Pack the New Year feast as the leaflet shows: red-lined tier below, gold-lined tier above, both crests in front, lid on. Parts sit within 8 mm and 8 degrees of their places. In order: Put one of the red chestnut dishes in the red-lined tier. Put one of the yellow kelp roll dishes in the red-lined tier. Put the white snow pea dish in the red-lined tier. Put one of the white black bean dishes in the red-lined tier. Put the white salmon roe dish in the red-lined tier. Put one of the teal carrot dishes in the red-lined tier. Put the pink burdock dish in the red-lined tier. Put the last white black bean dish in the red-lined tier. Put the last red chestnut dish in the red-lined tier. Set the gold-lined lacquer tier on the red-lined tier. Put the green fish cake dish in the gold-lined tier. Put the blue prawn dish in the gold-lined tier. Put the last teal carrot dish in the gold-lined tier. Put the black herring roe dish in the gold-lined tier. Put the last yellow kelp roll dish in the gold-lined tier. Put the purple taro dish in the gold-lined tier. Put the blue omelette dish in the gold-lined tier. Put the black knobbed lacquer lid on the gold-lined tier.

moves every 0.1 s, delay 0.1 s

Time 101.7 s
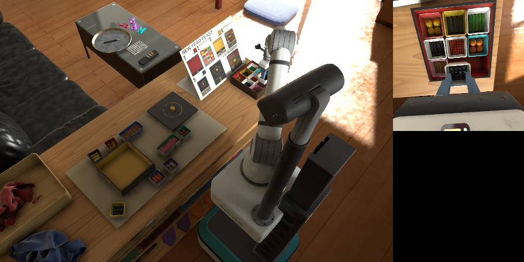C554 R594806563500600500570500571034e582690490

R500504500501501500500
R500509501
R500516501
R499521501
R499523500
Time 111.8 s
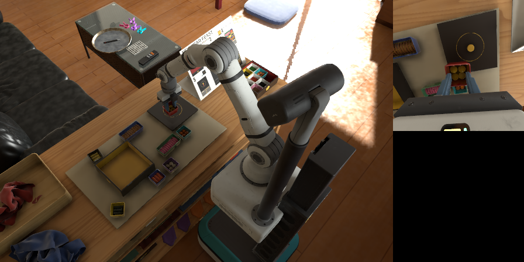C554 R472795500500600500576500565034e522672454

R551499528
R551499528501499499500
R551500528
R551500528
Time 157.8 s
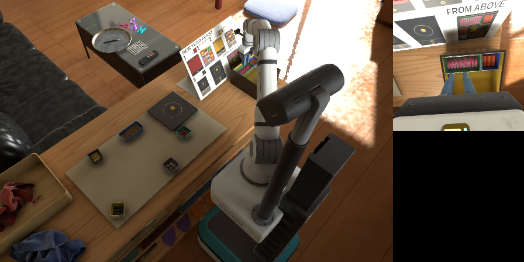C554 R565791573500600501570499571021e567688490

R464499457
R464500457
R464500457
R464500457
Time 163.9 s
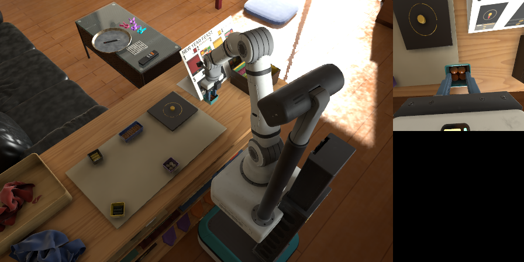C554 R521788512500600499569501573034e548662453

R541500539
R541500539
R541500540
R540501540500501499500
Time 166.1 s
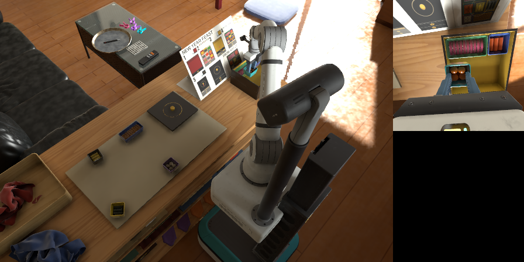C554 R573792563500600500571500571034e571682485

R500516499
R500520500
R500523500
R500522500
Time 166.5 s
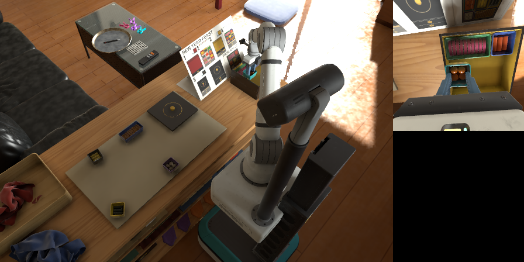C554 R573800563500600500571500571034e571686488

R500517500
R500512499
R500507499
R500504500
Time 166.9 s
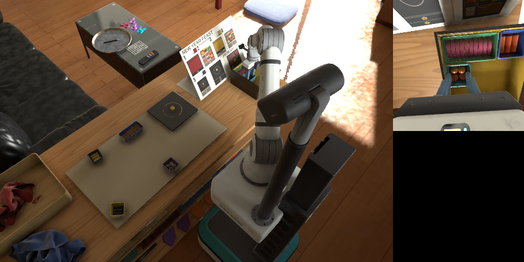C554 R573806563500600500571500571034e571689490

hold
R501501500
hold
hold
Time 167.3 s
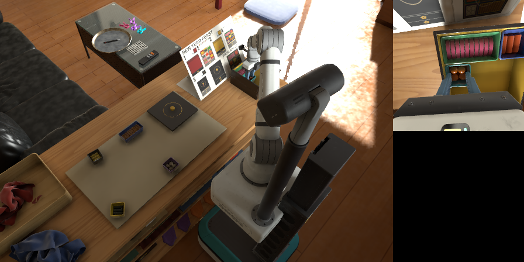C554 R573807563500600500570500571034e571689490

R500500500500500500490
R500500500500500499490
R500500500500500499490
R500500500500500500490
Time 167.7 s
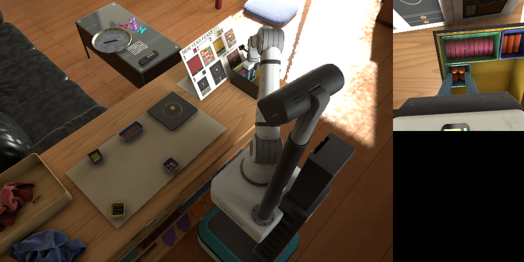C554 R573807563500600500570499571025e571689490

R500500500500500500497
hold
R500497499
R500490499
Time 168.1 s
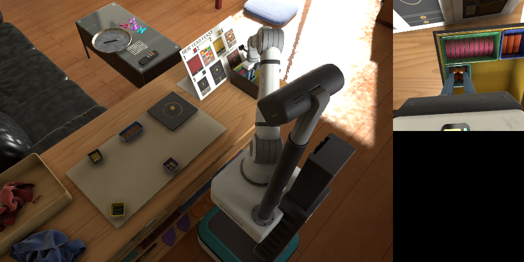C554 R573807563501600500571499571021e571689490

R500478499
R499465499
R489462493
R473472483
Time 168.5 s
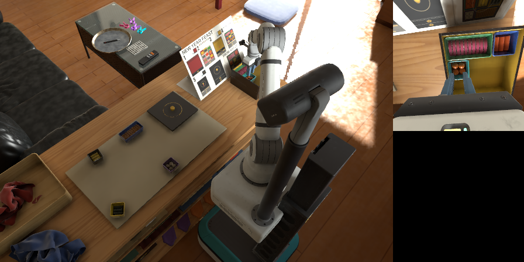C554 R572795562500600501571499571021e570682485

R458485474499500500500
R452494471499501501500
R452498470
R452500470500501500500
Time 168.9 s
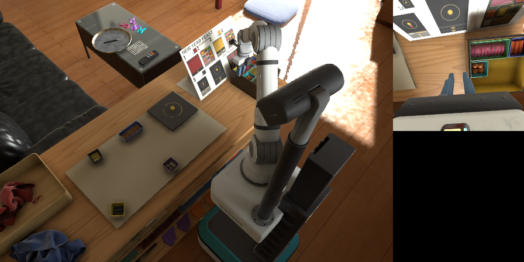C554 R553791550500600500571500570021e561675477

R451500470500501500500
R451500470
R452500469500501501500
R452499469
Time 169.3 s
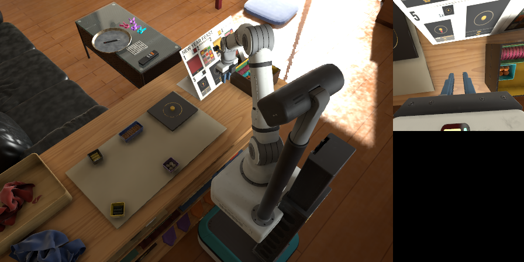C554 R533791538500600501572499569021e552670470

R452500469
R452500470499501500500
R451500470
R451500470500501501500
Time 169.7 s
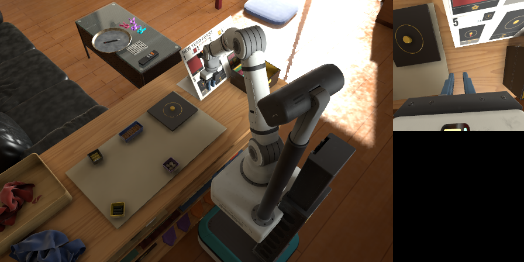C554 R516791527501600500573499568021e545669465

R452500470500501501500
R452499470
R451499470
R451500469500501501500
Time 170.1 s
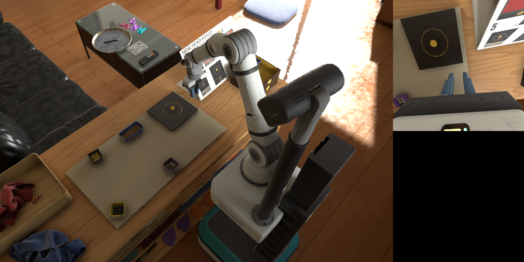C554 R496790514501600500574499568021e536668459

R452500469
R452500470
R452500470499501500500
R451500470
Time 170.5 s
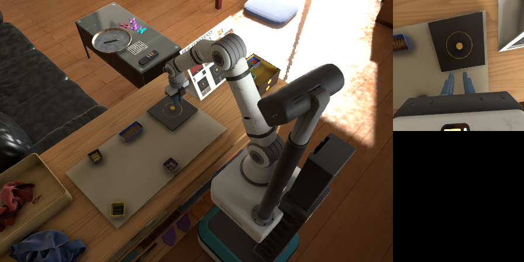C554 R476791502500600501574499567021e527669453

R451500470
R452500470500501501500
R452499470
R452499469
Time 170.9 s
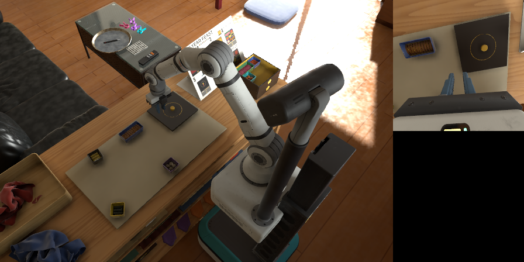C554 R455791489501600501576499565021e517673448

R452500469
R452500470499501501500
R451500470
R451500470500501500500
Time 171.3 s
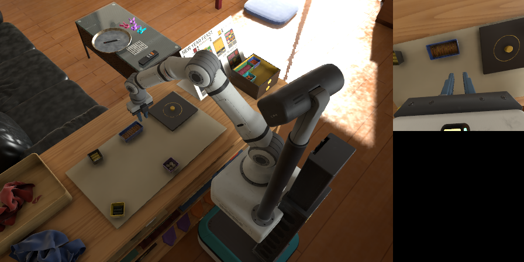C554 R435790476500600500576500565021e506678443

R452500469500501500500
R452499469
R452500470500501501500
R452501470
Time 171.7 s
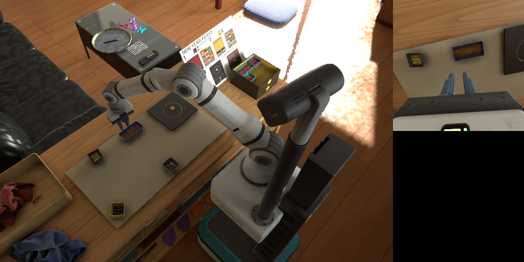C554 R413790462501600500577499564021e492690437

R452503470
R453506470499501501500
R455515471
R458525474500501500500
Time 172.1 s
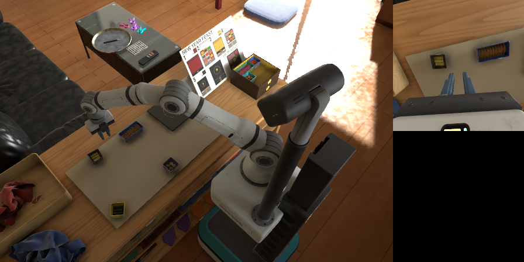C554 R395792451500600500578500563021e483701433

R465533478
R475539485500501501500
R486537492
R493528497
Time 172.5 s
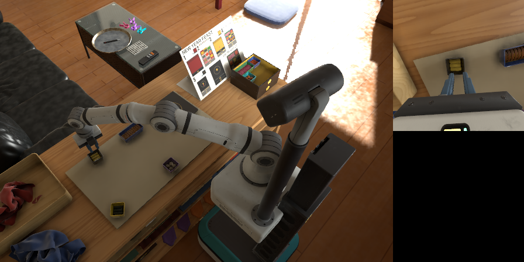C554 R382808443501600500579499562021e471727428

R497517498
R499509499
R500504500
hold
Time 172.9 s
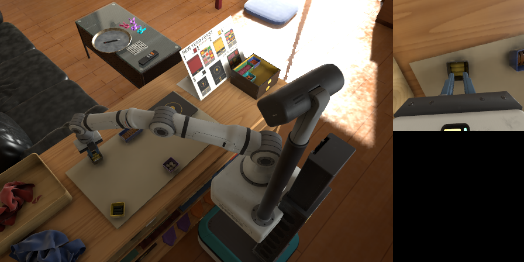C554 R381814443500600500579500562021e471731428

hold
hold
hold
R500502500
R500504500
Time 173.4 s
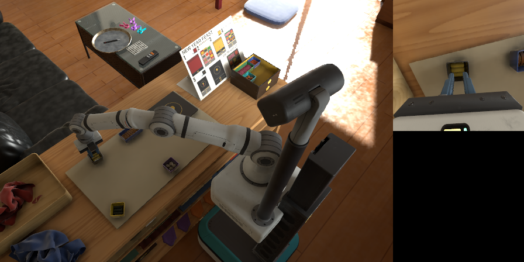C554 R381814443500600500579500562021e471731428

R500506500
R500506500
R500506500
R500505500
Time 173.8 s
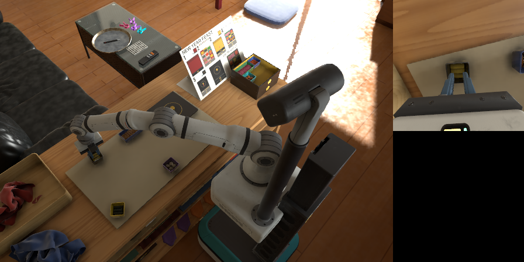C554 R381816443500600500579500562021e470732428

R500505500
R500505500
R500505500500501500517
R500504500
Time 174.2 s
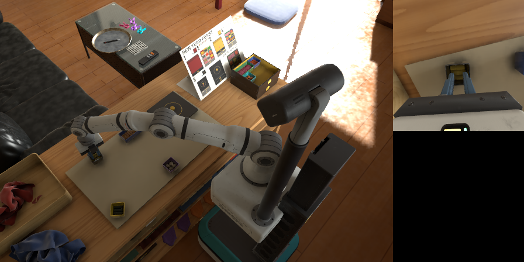C554 R381818443500600500579500562021e470734429

hold
hold
hold
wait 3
R500493500
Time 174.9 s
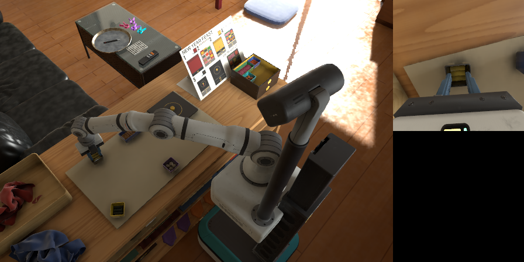C554 R381819443500600500579500561034e470734429

R501484500
R502468501
R506457503
R514450509500504500500
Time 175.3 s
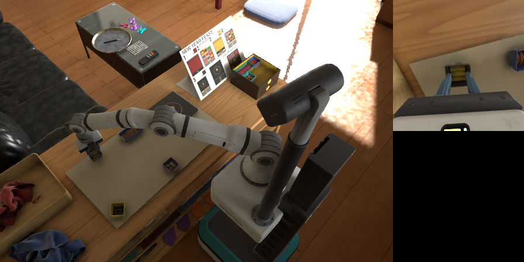C554 R382811443500600500579500561034e471730428

R524452515500508499500
R534460522500510499500
R542470527500510500500
R546479530500510500500
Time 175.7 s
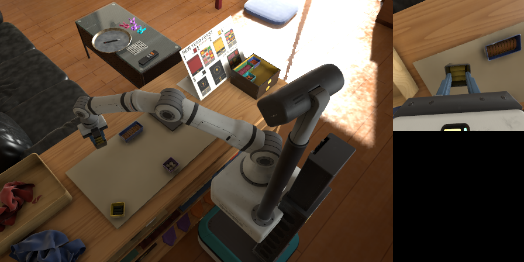C554 R395792452500600500586500551034e482703432

R548486531500510500500
R549493531500510499500
R550496532500510499500
R550497532500510500500
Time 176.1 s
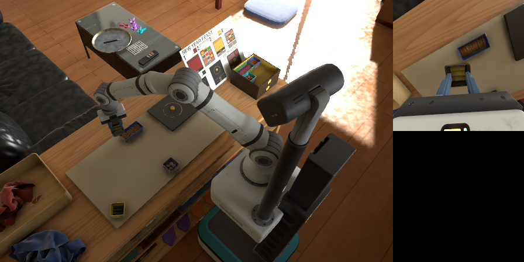C554 R413788463500600500592500539034e491690436

R550499532500510500500
R549499531500510500500
R549500531500510499500
R550500532500510499500
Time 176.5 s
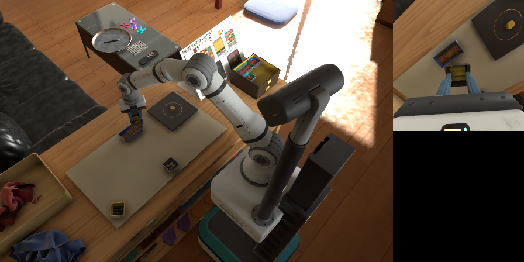C554 R436788478500600500597500524034e506678443

R550500532500510499500
R550499532500510500500
R549499532500509500500
R550499532500509500500
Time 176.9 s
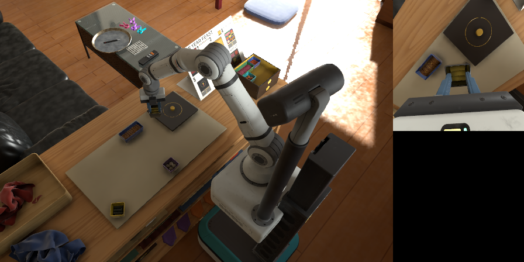C554 R456788491499600500600501510034e517672448

R550500531500510499500
R550499531501510499500
R549500532501510499500
R549499532500510500500
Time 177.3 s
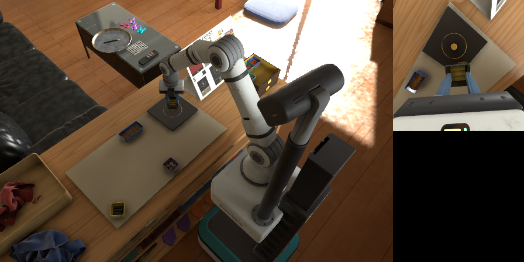C554 R474788503500600500600500497034e525669452

R550500532500510500500
R550499532500510499500
R550499532500510499500
R549499532501510500500
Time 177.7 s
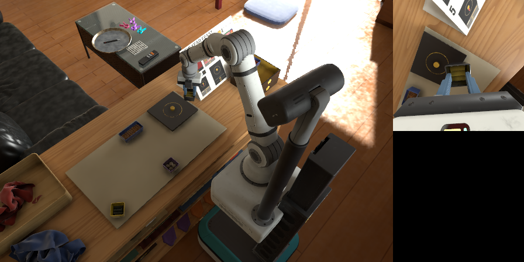C554 R495788516500600499599500483034e535668457

R549500532501510500500
R550499532500510499500
R550499532500510499500
R550500532500510499500
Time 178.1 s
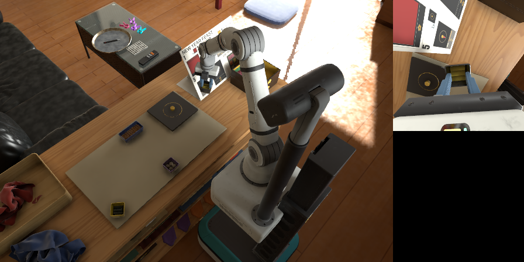C554 R516787529500600500595500469034e544668463

R549500531500510500500
R549500531500510500500
R550499532501510499500
R550499532501510499500
